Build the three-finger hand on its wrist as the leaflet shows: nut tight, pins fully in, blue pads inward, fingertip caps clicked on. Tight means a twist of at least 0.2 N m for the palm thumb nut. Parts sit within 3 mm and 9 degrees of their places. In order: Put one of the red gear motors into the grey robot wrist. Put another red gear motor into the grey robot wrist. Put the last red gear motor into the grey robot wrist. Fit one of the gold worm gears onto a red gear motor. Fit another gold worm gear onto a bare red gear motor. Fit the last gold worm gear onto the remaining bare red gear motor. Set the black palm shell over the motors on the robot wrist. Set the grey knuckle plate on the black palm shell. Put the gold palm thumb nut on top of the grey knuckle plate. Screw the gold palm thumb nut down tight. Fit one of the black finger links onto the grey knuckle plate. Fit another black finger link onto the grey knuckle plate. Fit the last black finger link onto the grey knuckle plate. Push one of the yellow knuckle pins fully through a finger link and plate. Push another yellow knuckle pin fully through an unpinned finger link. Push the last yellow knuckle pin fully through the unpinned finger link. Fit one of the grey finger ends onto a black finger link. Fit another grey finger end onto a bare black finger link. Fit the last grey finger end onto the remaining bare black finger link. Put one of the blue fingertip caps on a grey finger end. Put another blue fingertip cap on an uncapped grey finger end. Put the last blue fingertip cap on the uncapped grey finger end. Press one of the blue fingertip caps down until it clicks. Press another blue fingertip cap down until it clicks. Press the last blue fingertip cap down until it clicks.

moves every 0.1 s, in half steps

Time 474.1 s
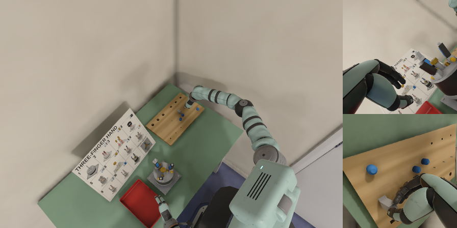C559 R524814461494570571448558438010t513524604i518540596m505554604e587744402 L484790301464571560538570440024t513479604i518442605m504442605e471757200

Rt501511497i502513508m500496499
Rt500511497i502511506m500496499
Ri500500501
Rt498501501i500500501m500500501
R499498498
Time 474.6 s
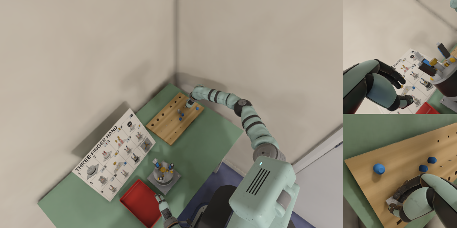C559 R525817463495570571448559438010t516530603i520553605m506552604e587745402 L484790302464572560538570439024t513479604i518442605m504442605e471757200

R497496499t497501500i500499500m500498500
R498492501t497503500
R498486501t497503499e499486503
R499476498i500498499m500497499
R497468488t497503499
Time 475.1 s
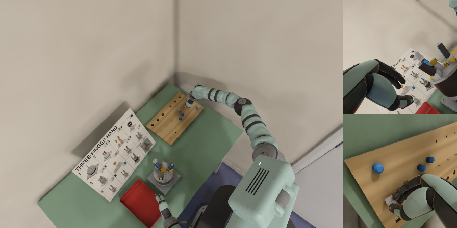C559 R525815464495570571448559438007t515532603i520552605m506551605e587743403 L484790302464572560538570439024t513479604i518442605m504442605e471757199

R492464472500502500500i500498500
R488462458500510500500t499503499m499497499
R484466444500522500500t500504499i500498500
R480468437498530501500t500506498i500498499m500496499
R478470434498536501500t500507498i500498499
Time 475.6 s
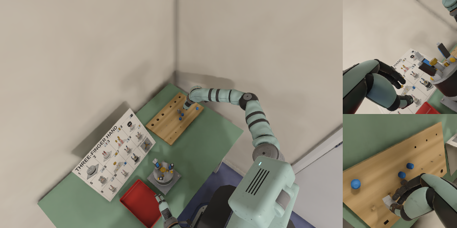C559 R521806452505570571439559447005t514532603i520549604m505550604e592734405 L484790302464572560538570439024t513479604i518442605m504442605e471757199

R479472433500536500500t500507497i499498499m500495498
R480474434498536501500t500508497
R480476437498538501500
R478476438498538501500
R479478440498536501500
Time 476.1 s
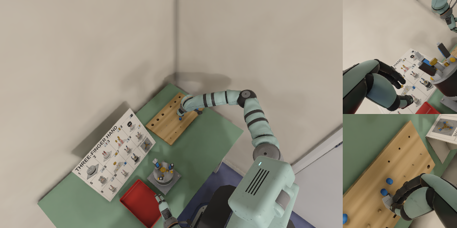C559 R516800434529570565424558471003t514533603i519547603m506550605e587729405 L484790302464572560538570439024t513479604i518442605m504442605e471757199

R480478442500536500500
R480478442500538500500e460486492
R483480442498538501500e457488491
R481480443498538501500e456490490
R482482445500536500500i500499500m499494498e455490488
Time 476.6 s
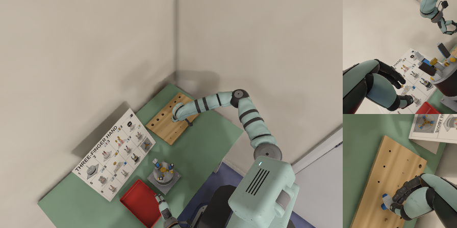C559 R511795418549571550418557499003t514533603i519547603m506550604e577725403 L484790302464572560538570439024t513479604i518442605m504442605e471757199

R482480448500536500500
R483482447498538501500
R483482447500538500500t500508497m500494498
R483480447500536500500
R483482447500536500500
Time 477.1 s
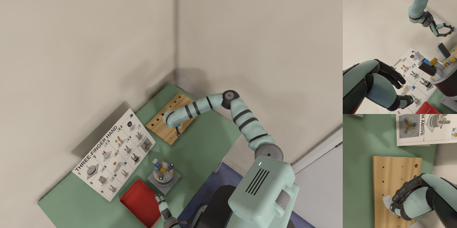C559 R506790403563571531423557527003t514533603i519546603m505550605e565722398 L484790302464572560538570439024t513479604i518442605m504442605e471757199

R484482448500536500500
R484482448498536501500
R484482448501536502500
R484482448501536502500
R483482447500536500500
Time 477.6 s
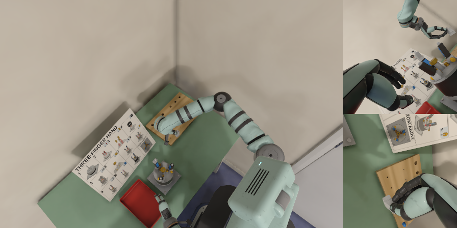C559 R502786388569572507436556553003t514533603i519546603m505550605e554717392 L484790302464572560538570439024t513479604i518442605m504442605e471757199

R486484447500538500500
R486484447500536500500
R486482447500536500500
R485482446501536502500
R484484444501536502500
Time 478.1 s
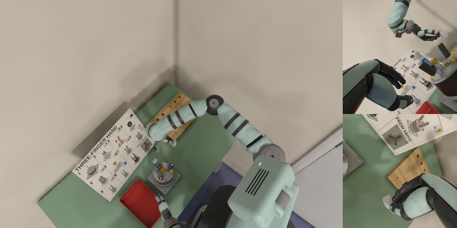C559 R497782372568572483459556572003t514533603i519546603m505550605e545712384 L484790302464572560538570439024t513479604i518442605m504442605e471757199

R486484443500536500500
R486484443500536500500
R486482443498536501500
R486482440498536501500
R484484437500536500500
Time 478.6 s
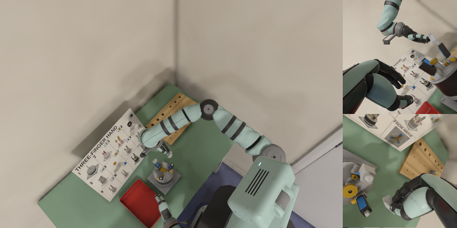C559 R492778355557572461486556582003t514533603i519546603m505550605e537707375 L484790302464572560538570439024t513479604i518442605m504442605e471757199

R483484435500536500500
R484486432500536500500
R484488430500532500500
R484490432501526502500
R486496440500516500500
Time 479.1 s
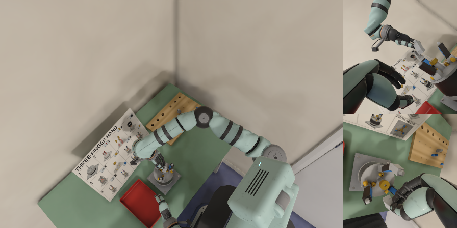C559 R486776336543572446512555583003t514533603i519546603m505550605e531704363 L484790302464572560538570439024t513479604i518442605m504442605e471757199

R490506454500506500500
R496512474
R499514491
R503512501
R504506502
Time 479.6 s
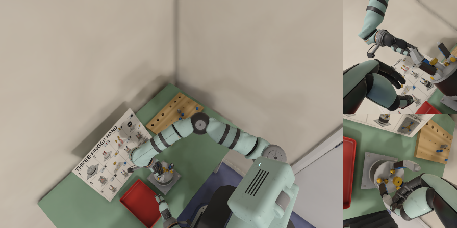C559 R484779329541572445515555582003t514533603i519546603m505550605e528707359 L484790302464572560538570439024t513479604i518442605m504442605e471757199

R504502502
hold
hold
hold
R505492504t501507497i500501500m500496498
